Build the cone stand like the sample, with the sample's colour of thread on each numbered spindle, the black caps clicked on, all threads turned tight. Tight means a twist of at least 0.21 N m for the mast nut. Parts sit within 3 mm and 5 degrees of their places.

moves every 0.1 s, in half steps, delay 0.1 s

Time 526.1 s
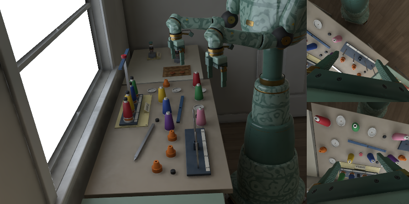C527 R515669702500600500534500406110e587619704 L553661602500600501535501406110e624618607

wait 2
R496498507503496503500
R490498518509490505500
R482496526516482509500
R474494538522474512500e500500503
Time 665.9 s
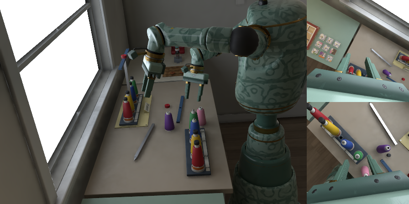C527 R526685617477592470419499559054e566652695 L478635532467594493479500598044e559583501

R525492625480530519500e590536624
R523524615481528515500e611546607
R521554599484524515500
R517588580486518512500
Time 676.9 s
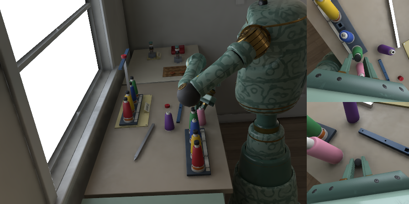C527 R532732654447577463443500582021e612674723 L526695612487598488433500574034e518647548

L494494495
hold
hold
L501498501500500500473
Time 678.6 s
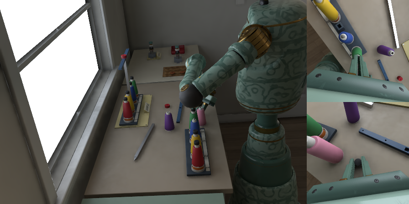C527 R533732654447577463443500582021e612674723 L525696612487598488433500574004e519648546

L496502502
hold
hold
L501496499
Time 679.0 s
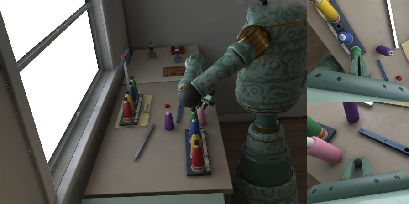C527 R532732654447577463443500582021e612674723 L524696612486598489433499574004e519648547

R500496500 L500486497
R501470499 L488468486501508501500
R500436497 L470452473503516503540
R498404485500498500500 L444444452504528504500
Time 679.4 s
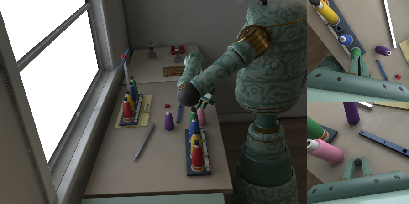C527 R532728654447577463443500582021e612673724 L523692610486598490436499577004e518645546

R498388472500494500500 L424440435506540505500e533470409
R498382458501490499500 L415440424506546508500
R499382448501490499500e441482488 L414438422508548510500
R498382445501490499500e434482478 L421430424506552511500
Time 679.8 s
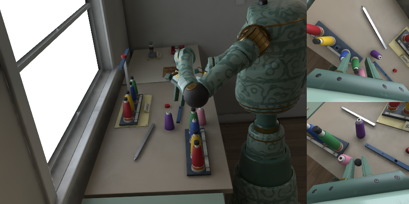C527 R532705648449577461439500579021e606669726 L507679597480598499460492591044e524639528

R498388442500488500500e425478473 L429424423505556515500
R497412422500484500500e417478455 L436418421504560520500
R496444397501480499500e418486432 L445414421503564521500
R495474380500476500500e430494413 L453408420503566524500
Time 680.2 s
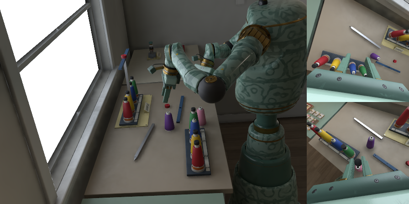C527 R531685633454577457432500573021e590665720 L492664581471595513500486599044e536626510

R495496374499476501500e446500408 L463406424502566528500
R498518377499476501500e463504410 L482398430499568534500e610352462
R498530388499476501500e476506416 L500396438499568537500e616388475
R497536417499482501500 L510416450500554533500
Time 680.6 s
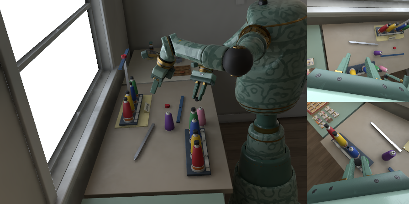C527 R530685607462577449420500560021e578664701 L486643565462588529548492587044e555598498

R499532450499490501500 L509444466500538524500
R499520477 L503472484499520513500
hold
hold
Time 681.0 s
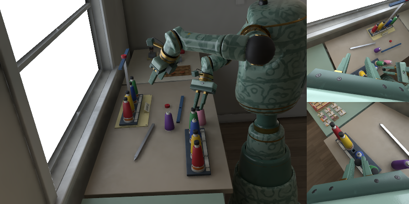C527 R530690598465577446416500554021e576665692 L487633559457582539568500574044e570590496

L501500501
hold
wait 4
R500502503
hold
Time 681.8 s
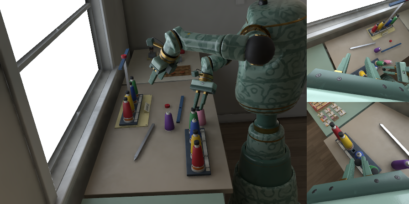C527 R530691598465577446416500554021e576665692 L487633559458582539568500574044e570590496

hold
hold
R489502482
R476504467499500499500
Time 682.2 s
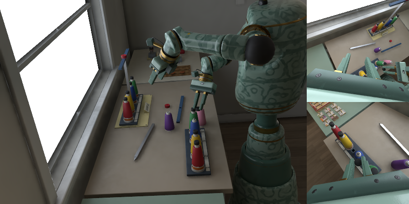C527 R529691598465577446416500554021e577665692 L487633559458582539568500574044e570590496

R472504462
R477506469
R486510482499500501500
R497516495
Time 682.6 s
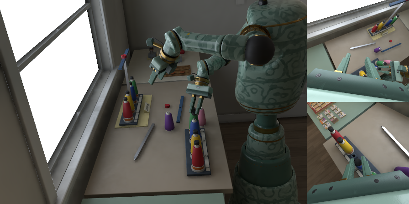C527 R524692591466577446416501554021e574663685 L487633559458582539568500574044e570590496

R503520500
R501522501e513512498
R500520500
R500514500
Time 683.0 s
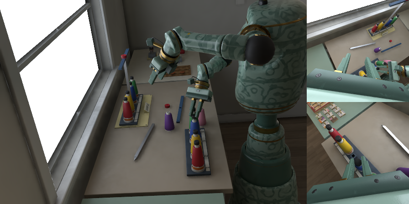C527 R524697590465576445416501554021e575665684 L487633559458582539568500574044e570590496

hold
R501504501500500500513
hold
hold
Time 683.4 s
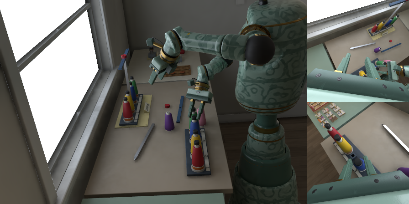C527 R524698590465576445416501554034e576666684 L487633559458582539568500574044e570590496

hold
R500496500
R500482500
R501470501
R501474501
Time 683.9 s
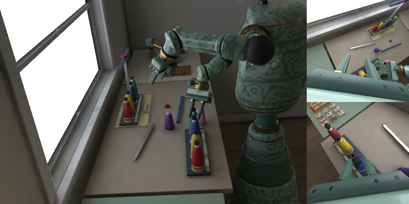C527 R524697591465576446416501554034e576665684 L487633559458582539568500574044e570590496

R501486501
hold
R500498500
hold
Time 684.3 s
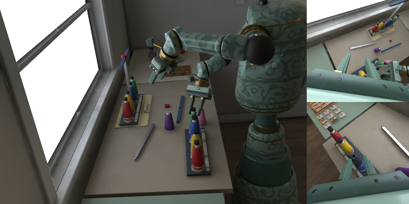C527 R524693591465576445416501554034e574664684 L487633559458582539568500574044e570590496

R500500500500500500474
hold
hold
hold
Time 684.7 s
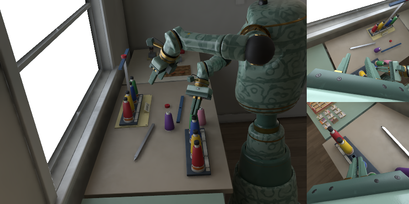C527 R524693591465576445416501554005e574664684 L487633559458582539568500574044e570590496

R501504501
R500514500
R500520500
R500524497
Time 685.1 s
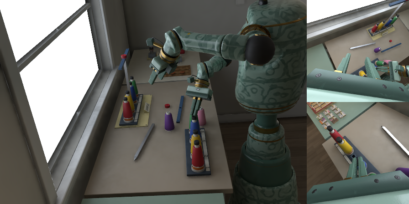C527 R524694591465576445416501554005e575664684 L487633559458582539568500574044e570590496

R498530496
R498534496
R497534495
R497536495
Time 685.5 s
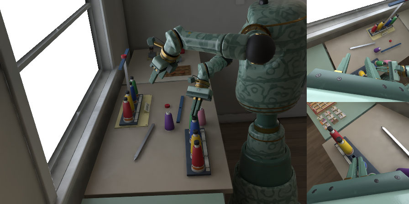C527 R524695591464575444416500554005e575665685 L488633560457582539568500574044e570589496

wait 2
R500512497
R502490504e496498499 L496506499501498496500
R507474522505506494500 L492526515506486487500
R512466546504512493537 L488550537513472477500
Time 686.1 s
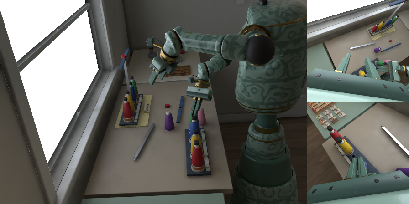C527 R524694591465576445416500554005e575665685 L487634559458582539567499574044e569590496

R516476581505522488500 L482576559518456465500
R520490607506528484500 L476598572520446456500
R522498622506534481500e527506578 L473608575523438453500
R525500625508536483500e531504576 L474606574523436453500
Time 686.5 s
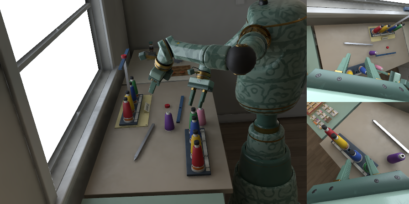C527 R527689606464580453425504566042e576664695 L484649570468587538541477588044e554600498

R527500626509538484500e532498575 L476604575519436452500e421634558
R527502626509538484500e532492578 L477604576516436452500
R524504626509538484500e535488577 L476604578512436454500
R525504628508538485500e541484577 L476606575507436453500
